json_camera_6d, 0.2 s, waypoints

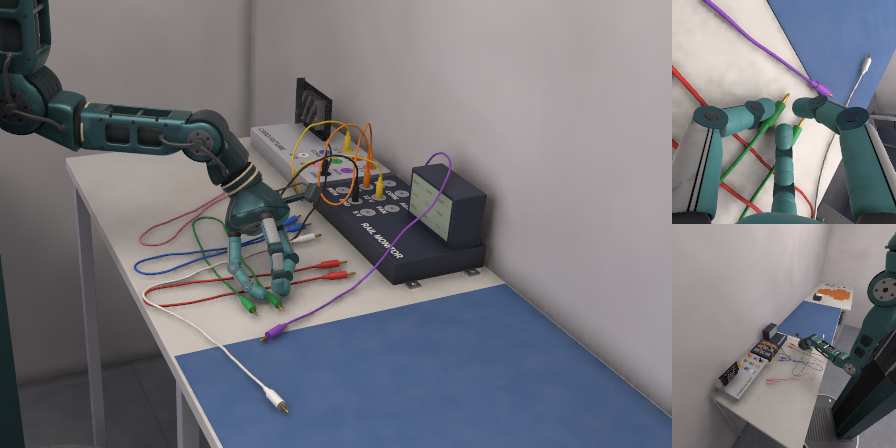R -91 91 1256, 24 93 -27, -64 -6 -77, 21, tips 0 -19 152, 16 9 153, -16 9 152. Base. Camera 677, 6 -89 -45
{"arm": {"position": [-0.091, 0.091, 1.256], "rotation": [0.733, -0.356, -0.580, -0.636, -0.056, -0.770], "gripper": 0.021, "thumb": [0.000, -0.019, 0.152], "index": [0.016, 0.009, 0.153], "middle": [-0.016, 0.009, 0.152]}, "base": [0.000, 0.000, 0.000]}

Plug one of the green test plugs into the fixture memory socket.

{"arm": {"position": [-0.091, 0.097, 1.259], "rotation": [0.733, -0.357, -0.580, -0.636, -0.055, -0.770], "gripper": 0.021, "thumb": [0.000, -0.019, 0.152], "index": [0.016, 0.010, 0.153], "middle": [-0.016, 0.010, 0.152]}, "base": [0.000, 0.000, 0.000]}
